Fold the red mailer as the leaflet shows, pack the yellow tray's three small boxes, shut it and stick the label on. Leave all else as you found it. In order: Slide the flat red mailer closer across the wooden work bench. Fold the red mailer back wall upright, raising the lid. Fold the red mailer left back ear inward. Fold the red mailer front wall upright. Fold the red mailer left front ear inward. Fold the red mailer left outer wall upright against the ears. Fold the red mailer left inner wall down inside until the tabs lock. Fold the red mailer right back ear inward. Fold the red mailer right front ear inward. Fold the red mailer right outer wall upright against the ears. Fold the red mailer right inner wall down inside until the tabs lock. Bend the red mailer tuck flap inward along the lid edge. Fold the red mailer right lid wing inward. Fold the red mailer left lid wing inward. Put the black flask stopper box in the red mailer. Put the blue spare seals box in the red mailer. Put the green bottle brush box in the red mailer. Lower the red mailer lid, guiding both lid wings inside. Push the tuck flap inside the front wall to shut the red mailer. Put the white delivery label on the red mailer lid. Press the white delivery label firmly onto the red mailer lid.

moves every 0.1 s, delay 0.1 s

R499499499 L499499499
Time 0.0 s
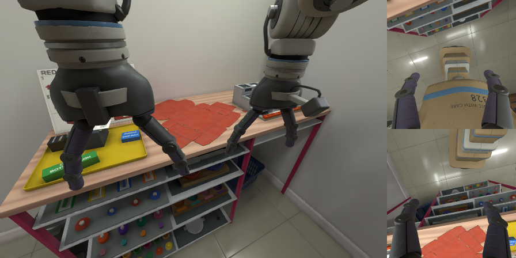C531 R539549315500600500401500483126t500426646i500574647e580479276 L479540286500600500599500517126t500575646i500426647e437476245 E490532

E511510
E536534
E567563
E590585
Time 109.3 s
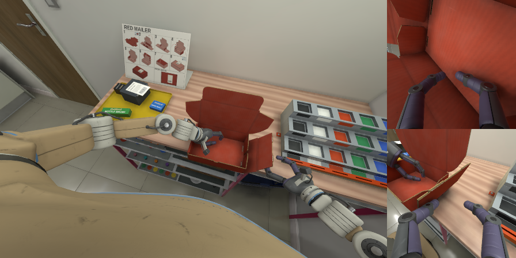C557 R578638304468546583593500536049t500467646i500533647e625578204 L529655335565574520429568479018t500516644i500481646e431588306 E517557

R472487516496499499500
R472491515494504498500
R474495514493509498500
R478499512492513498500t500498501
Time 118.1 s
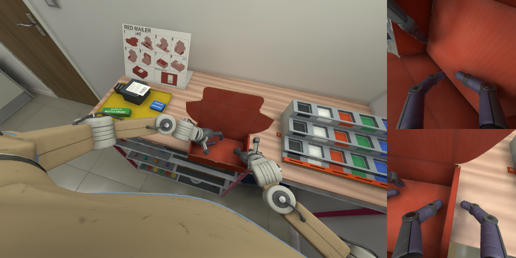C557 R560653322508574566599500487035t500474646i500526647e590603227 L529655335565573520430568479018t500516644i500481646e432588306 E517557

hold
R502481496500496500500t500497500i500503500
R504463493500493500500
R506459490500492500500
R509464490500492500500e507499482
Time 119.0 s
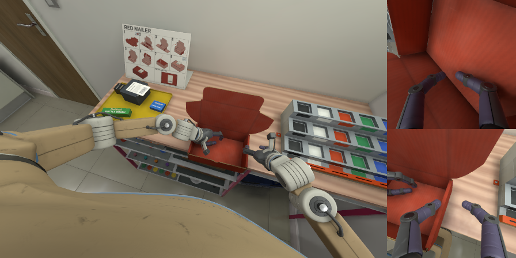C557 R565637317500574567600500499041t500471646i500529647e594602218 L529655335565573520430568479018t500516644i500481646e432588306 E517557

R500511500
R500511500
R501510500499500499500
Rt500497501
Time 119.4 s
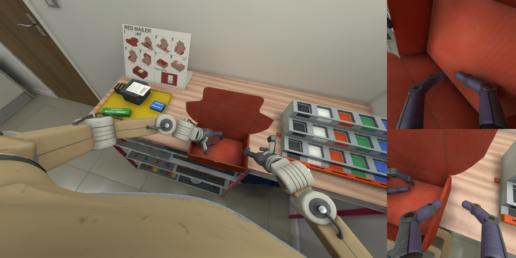C557 R566639317499573568600501499040t500472645i500529647e595602216 L529655335565573520430568479019t500516644i500481646e432588306 E517557

R502509500
Rt500496502
R502505500499499498500t500495502i500501500
R502490500501497496500t500494502
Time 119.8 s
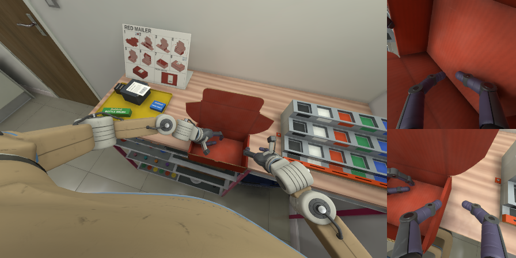C557 R566640317499573568600502499040t500472645i500529647e595602216 L530655335565573520430568479019t500516644i500481646e432588306 E517557

R503473502505494495500t500494502
R503466505510490494500t500498501e518493498
R504471504512488493500t500502500
R504477504513487493500t500503499
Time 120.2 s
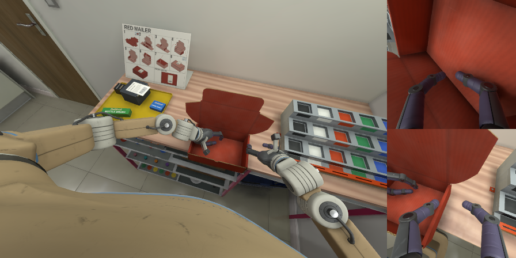C557 R566631317497568573600496508046t500466647i500530647e598601215 L529655335565573520430568479018t500516644i500481646e432588306 E517557

R504479504513487493500
R504479504513486493500
R504479505513486494500
R504479505513487494500
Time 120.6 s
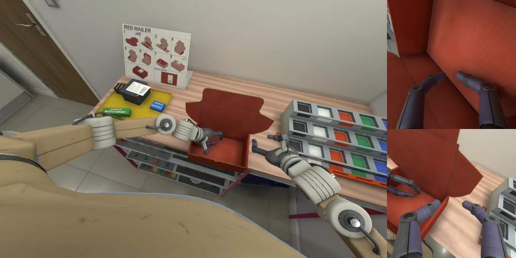C557 R568622319490556582596484522043t500469646i500530647e607596212 L529655335565573520430568479019t500516644i500481646e432588306 E517557

R504480505513487494500
R503481506513487494500
R502482507513487493500
R502484509514487493500
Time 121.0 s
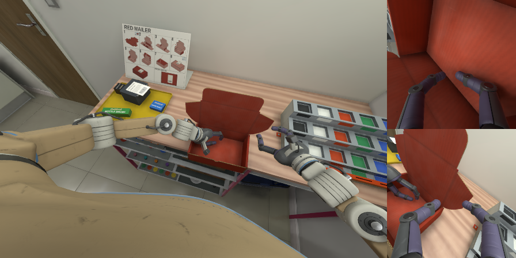C557 R569613321476540589587468537043t500469646i500530647e615590210 L529655335565573520430568479019t500516644i500481646e432588306 E517557

R501486510514486494500
R501487512513486494500
R500489513513487493500
R499491513513487493500
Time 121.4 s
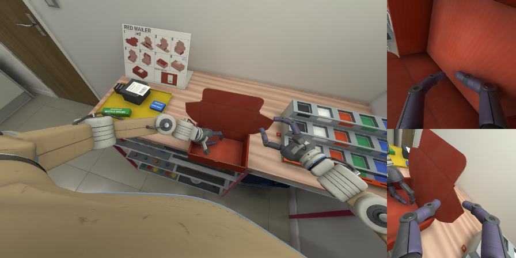C557 R569606325462525589575452545043t500469646i500530647e619587212 L529655335565573520430568479019t500516644i500481646e432588306 E517557

R499491514513487494500
R499490514513487494500
R499490514513487493500
R499491514513487493500
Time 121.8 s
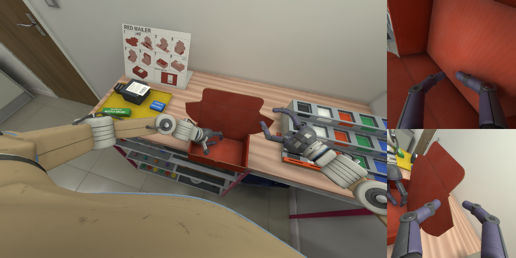C557 R569603330449514585563439548043t500469646i500530647e620585218 L529655335565573520430568479019t500516644i500481646e432588306 E517557

R498492513512488494500
R499494509508492496500
hold
R499499500
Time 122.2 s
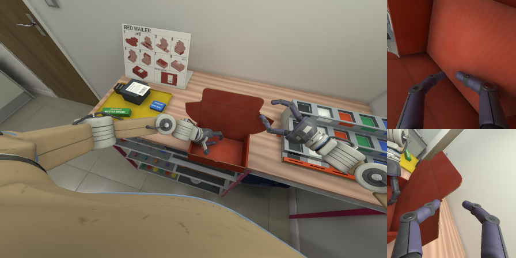C557 R568599336435504576548424545043t500469646i500530647e621584227 L529655335565574520430568479019t500516644i500481646e431588306 E517557

hold
hold
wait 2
R498500500
hold
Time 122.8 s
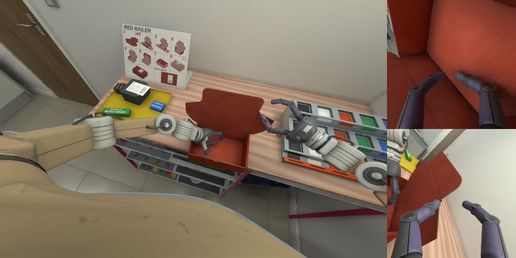C557 R568599336435504576547424545043t500469646i500530647e621584227 L529655335565574520430568479019t500516644i500481646e432588306 E517557

hold
hold
R488499503
R478499506
R475499507502499498500
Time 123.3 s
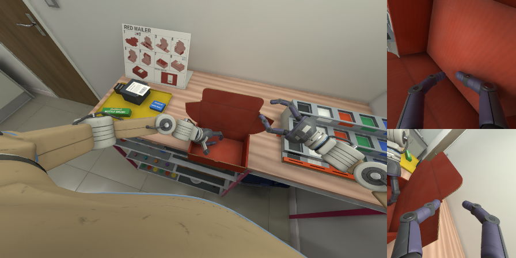C557 R566599336435504576547424545043t500469646i500530647e620584228 L529655335565574520429568479019t500516644i500481646e431588306 E517557

R480499505506499495500
R488500502510500492500
R495501499512500489500
R499500498514500488500
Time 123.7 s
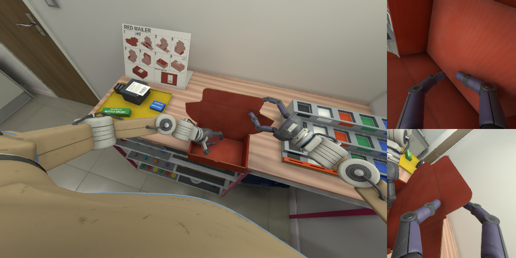C557 R559599338435503576543420541043t500469646i500530647e617587230 L529655335565573520430568479019t500516644i500481646e432588306 E517557

R500500498515499488500
R500500499514499488500
R501500500514499487500
R501501500514499486500
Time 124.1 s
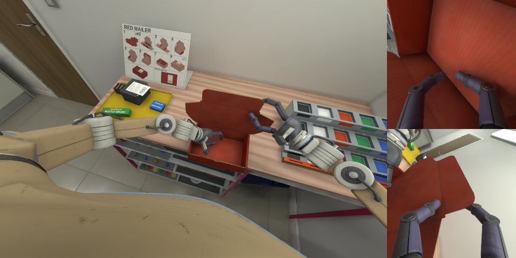C557 R558599337434498575526406521044t500469646i500530647e617587230 L529655335565573520430568479019t500516644i500481646e432588306 E517557

R502501501513499485500
R502501504512499484500
R502502507511499483500
R503505510509500482500
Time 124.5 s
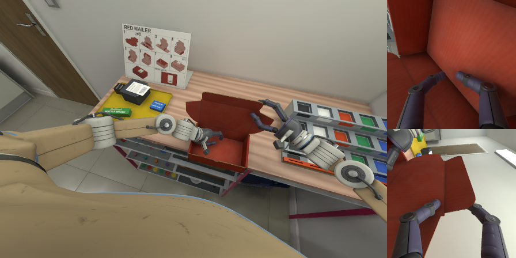C557 R559600337432498573507400504045t500469646i500531647e618585232 L529655335565573520430568479019t500516644i500481646e432588306 E517557

R504507513506500482500
R504511516501500485500i500497500
R504514518497501488500
R503518517492502493500t500495501i500494499
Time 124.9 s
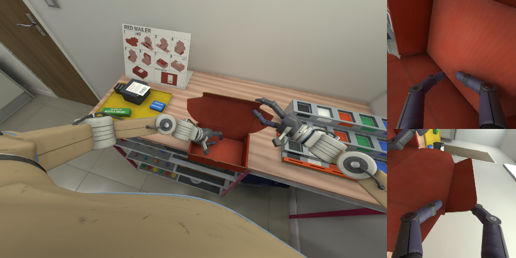C557 R560602342432507573485401495043t500474645i500534647e620582237 L529655335565573520430568479019t500516644i500481646e432588306 E517557

R502520516488502497500t500493502
R501521514484502500500t500492502i500491499
R501522512481502502500t500500501i500491498
R501522510480502503500t500508498i500481496
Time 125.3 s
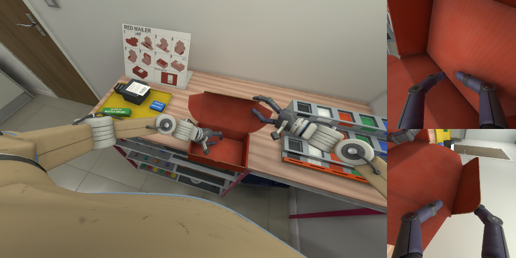C557 R562608348434519572480402507046t500474645i500537647e618580244 L529655335565573520430568479019t500516644i500481646e432588306 E517557

R500521508480501504500t500517495i500470492
R500518505480500504500t500521492i500461488
R500517503480500504500t500489502i500495500
R501516502479500504500
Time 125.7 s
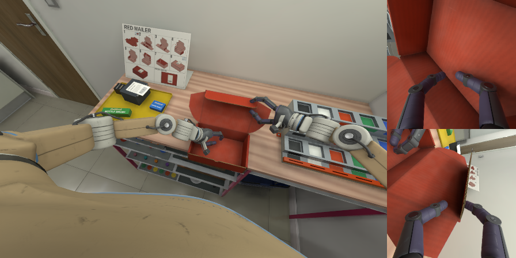C557 R562616352433534565486407535023t500488641i500527645e616577252 L529655335565573520430568479018t500516644i500481646e432588306 E517557

R501514500481499504500i500508503
R499506499491499502500i500502501
R497499497501500499500
R497494494510500496500i500496500
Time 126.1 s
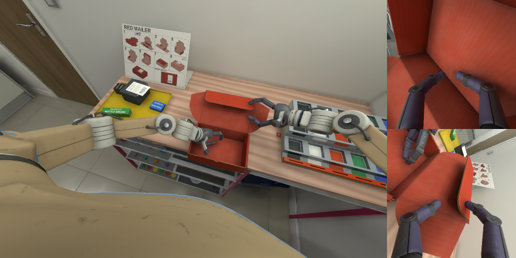C557 R563620352430544556491416553048t500470646i500535647e612572259 L529655335565574520430568479019t500516644i500481646e431588306 E517557

R497491493515501495500i500494500e511510477
R498490492517501495500i500493500
R498489492518500496500
R498487490518500497500i500492499
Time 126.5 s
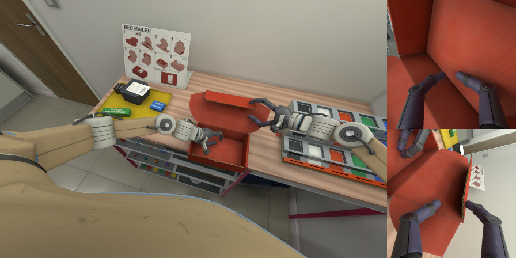C557 R562617351433536565485408536048t500470646i500534647e616576251 L529655335565574520430568479019t500516644i500481646e432588306 E517557

R501484488519500497500i500492499
R510479483517499496500
R519476479514499496500i500494498
R528477479505500502500i500495499
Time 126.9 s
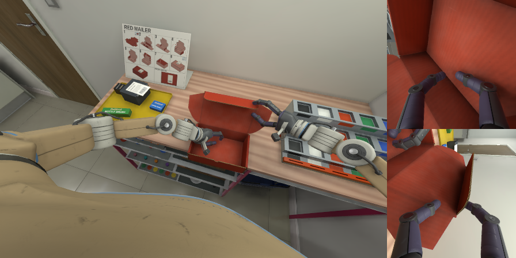C557 R564610346434522572480403512043t500470646i500530647e620579241 L529655335565573520430568479018t500516644i500481646e432588306 E517557

R532481483497500509500i500499499
R521489491495500508500i500503500
hold
R499499500i500504501
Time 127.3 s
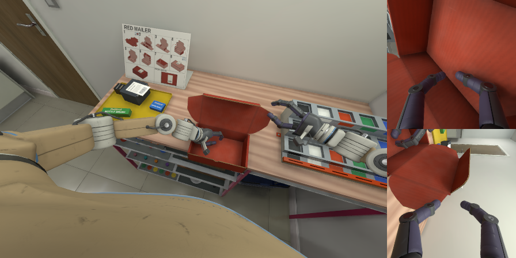C557 R575602339433518572486402511040t500470646i500526646e626575233 L529655335565574520429568479019t500516644i500481646e431588306 E517557

hold
R500500500499500501500t500497500i500504500
R501504497495501506500
R503508495490502511500i500503500
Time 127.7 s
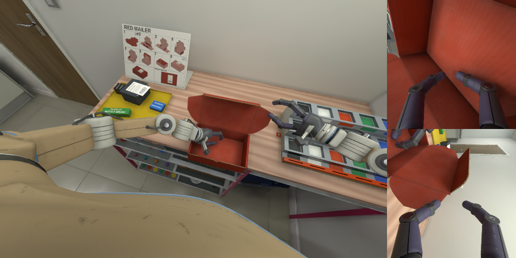C557 R575602339433518572487402512044t500469646i500530647e627575233 L529655335565574520430568479019t500516644i500481646e432588306 E517557

R504511494488502513500
R504511494487502513500
R504511493487502514500
R504511494487502514500
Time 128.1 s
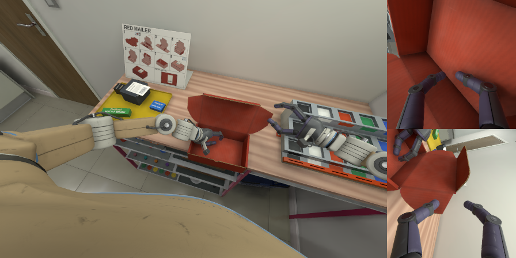C557 R577607337432518571504404528049t500467646i500533647e626577232 L529655335565574520429568479019t500516644i500481646e431588306 E517557

R503511494487502513500
R503511494487502513500
R504511494487503513500
R504511494487503514500
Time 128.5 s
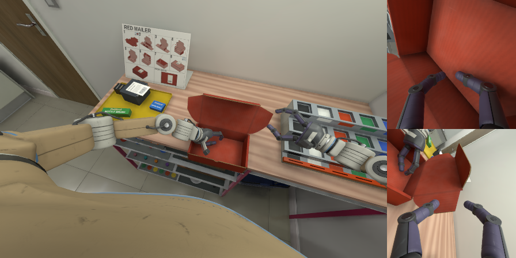C557 R579612334431517570524414545049t500467646i500533647e624579231 L529655335565574520430568479019t500516644i500481646e431588306 E517557

R504511495487502514500
R503511496487502513500
R502512497487502513500
R501513498486502514500
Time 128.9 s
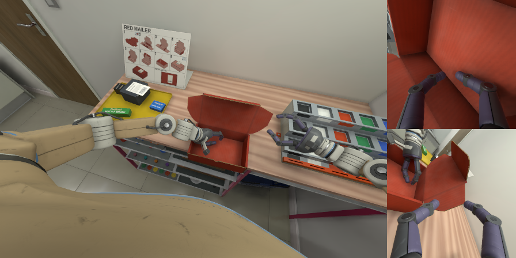C557 R581617332430517569541430558049t500467646i500533647e623581231 L529655335565574520429568479019t500516644i500481646e431588306 E517557

R501513500487502513500
R500513501487503513500
R500513501487503513500
R499513502487502513500
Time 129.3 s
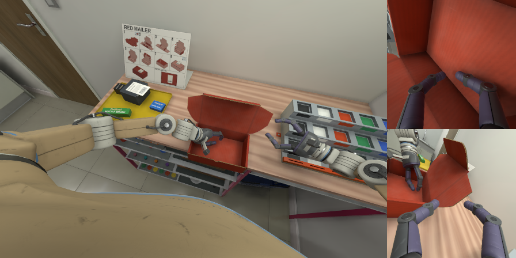C557 R581622331429516569555452568049t500467646i500533647e620583233 L529655335565574520429568479019t500516644i500481646e431588306 E517557

R499513503487502513500
R498514504487502514500
R495514504487502514500
R491513504487502512500
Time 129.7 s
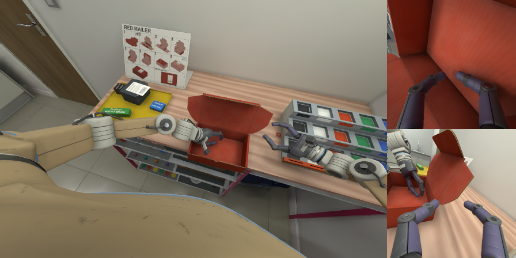C557 R581628332428514568565478573049t500467646i500533647e616584239 L529655335565574520429568479019t500516644i500481646e431588306 E517557

R483510505490502509500
R476506504493502506500
R476501498497502503500
R482496492499502501500
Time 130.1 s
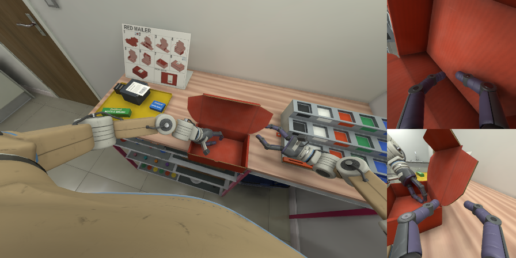C557 R575633334428514568568499573049t500467646i500533647e611587243 L529655335565574520429568479018t500516644i500481646e431588306 E517557

R490495487500502500500e503508473
R494495486
R495496486500501500500
R494496487
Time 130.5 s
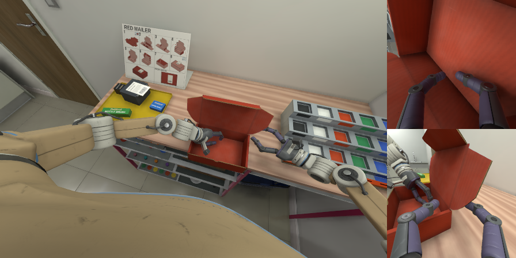C557 R570632330429514569570500571050t500467646i500534647e611590233 L529655335565574520430568479019t500516644i500481646e432588306 E517557

R492496487501501500500
R491496488i500496499
R488495488500501500500
R483494489499502499500i500493499
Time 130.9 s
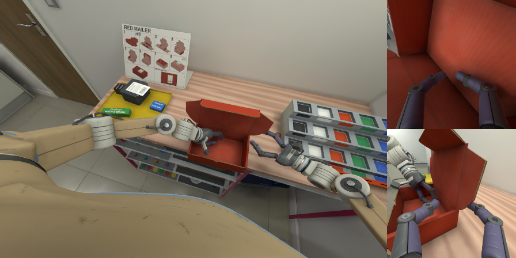C557 R567631325430514571571500570054t500467646i500538647e611592225 L529655335565574520429568479019t500516644i500481646e431588306 E517557

R478492493498504498500i500492499
R474491497497505498500i500491499
R473490505497506498500i500490499
R474491511498505498500
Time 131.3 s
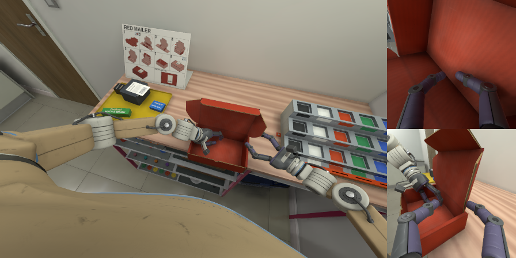C557 R560628322435518574575501566053t500467646i500537647e608595218 L529655335565574520429568479019t500516644i500481646e431588306 E517557

R476493516498505498500i500491499
R481496515498506498500
R488500502498506498500i500494500
R498504485498505498500
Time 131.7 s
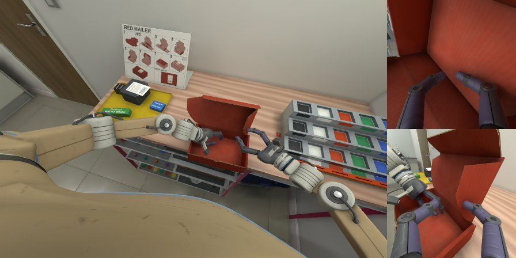C557 R552626326441522578580501560047t500467646i500531646e602599219 L529655335565574520429568479019t500516644i500481646e432588306 E517557

R512505469498504498500i500499500
R522504463i500501500
R517501475500501500500i500504500
R507501490i500505501
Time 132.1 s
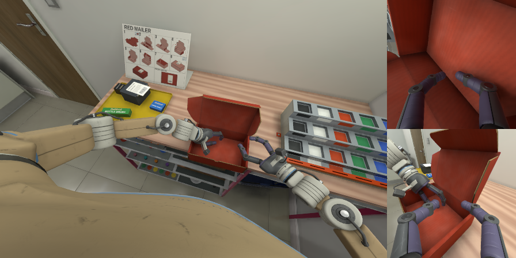C557 R554628319447526581584500555043t500467646i500527646e604597206 L529655335565573520430568479019t500516644i500481646e432588306 E517557

Ri500505501
hold
hold
R500499501
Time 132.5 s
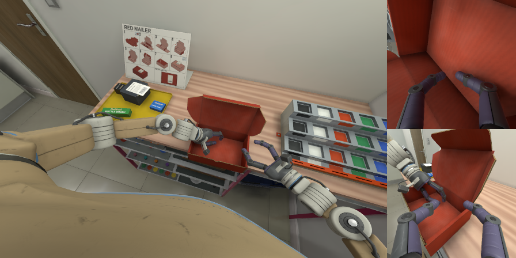C557 R557628314448526581584500554049t500467646i500533647e605596204 L529655335565573520430568479019t500516644i500481646e432588306 E517557

R501499501
hold
hold
R500499501
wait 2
R497500502502495494500t500511500i500488500 L496496497t500553500i500488501
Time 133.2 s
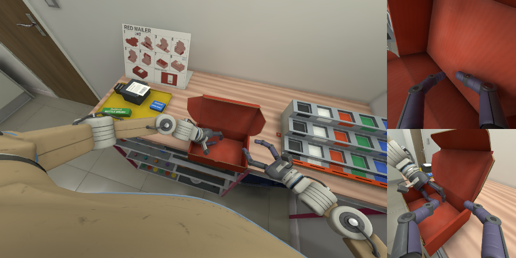C557 R558628314448526581584500554049t500467646i500533647e605596204 L529655335565573520430568479019t500516644i500481646e432588306 E517557

R495500503504491488500 L494476496t500555499i500486500
R493499503505489484500t500512500i500488500 L487465493t500547497i500488500
R492498502505489484500t500504499i500493498 L479461489499499500500t500528496
R491498501505489485500t500514495i500479492 L476459489498498498500t500495500
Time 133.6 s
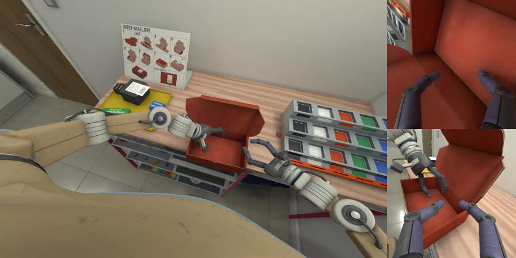C557 R556628315443530577577486562028t500477646i500522647e607595207 L526646333564575520428567479075t500561646i500469646e426586307 E517557

R492499501506489485500t500505499i500492498 L475462491496497496500t500472503
R494500502506489485500t500512496i500482493 L478476498492496494500t500469502
R494500503505489485500t500494503i500509504 L480488503489495492500t500477500
R493499504505489484500i500510504 L481495506487494491500
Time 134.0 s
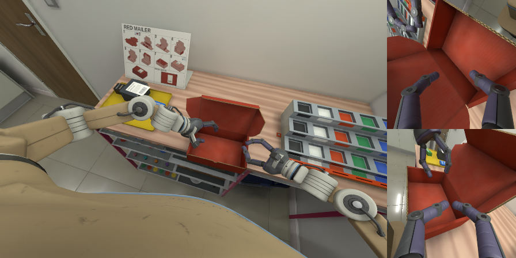C557 R553628315439536570561465571005t500487643i500509643e611593213 L518632330567572519433569471061t500545647i500467646e416582307 E517557

R492499504505489484500 L482498507487493491500e479495495
R492499503505489485500 L482500507488493491500t500498500
R493499503505489485500 L483500507488493491500
R494499503505489485500 L484501507488493491500
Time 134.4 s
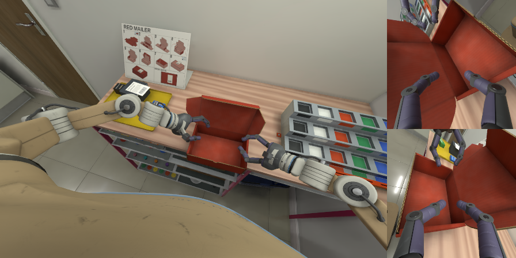C557 R550629317438546563537446576021t500481646i500518647e613591220 L510631333575565512448569450050t500534646i500467646e407580305 E517557

R493498504505489485500 L484500507488493490500
R493499504505489485500 L484501507488493491500
R493499504505489484500 L484501507488493491500
R493499504505489485500 L484500507488493491500
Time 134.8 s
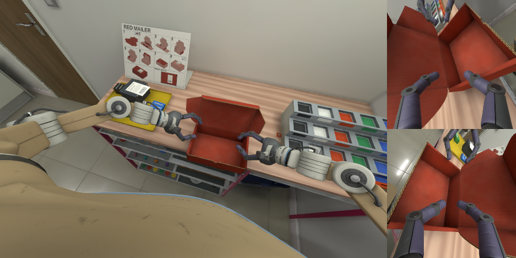C557 R547629319439556557511435575021t500481646i500519647e614589228 L503632337582557509463565434049t500533646i500467646e401580301 E517557

R493499504506489485500 L484500507488493491500
R493500504506489485500 L484501507488493491500
R493500503505489485500 L485501506488493491500
R493501504505490485500 L485501506487493491500
